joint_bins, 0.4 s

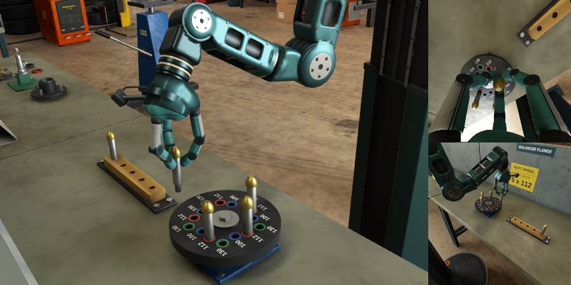R joints -9 5 116 19 -85 153, 440 95 168, 1 -1 -100, -76 -65 0, 10, tips 0 -14 151, 11 7 151, -11 6 152. Torso joints 816. Base. Camera 533 810 547, -20 -88 -44, -97 25 -5

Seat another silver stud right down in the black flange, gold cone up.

104 122 118 118 147 140 51 128 128 128 128 128 128 128 128 128 128 128 128 128
